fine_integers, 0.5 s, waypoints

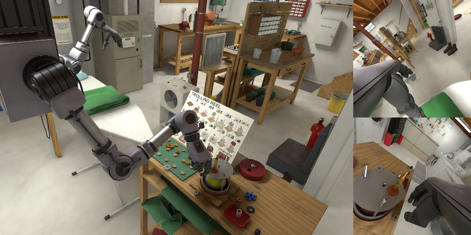R 450 -495 133, 0 1 -100, -12 -99 -1, 22, tips 15 28 124, 22 65 125, 5 66 125, -11 40 66, -27 38 60. L 592 425 415, 0 0 -100, -100 0 0, 96, tips 15 12 123, 26 -105 124, 5 -106 125, -16 -106 122, -40 -102 103. Base. Camera -152 -919 805, 62 60 -51, 73 -68 7
45037,-49504,13321,-31287,1878,-53,2225,1518,2821,12446,2210,6535,12522,500,6557,12492,-1129,3999,6620,-2705,3762,5953,59249,42459,41540,-22213,22215,-2,9600,1502,1200,12308,2592,-10543,12443,500,-10620,12530,-1612,-10637,12167,-3973,-10203,10318,0,0,0

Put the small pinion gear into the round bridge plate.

44689,-49785,5584,-31284,2701,48,2264,1508,2809,12375,2249,6586,12526,500,6563,12489,-1148,3981,6567,-2734,3755,5962,59247,42465,41543,-22213,22215,0,9600,1500,1194,12310,2592,-10540,12445,500,-10616,12531,-1612,-10637,12167,-3972,-10201,10319,1,-4,0
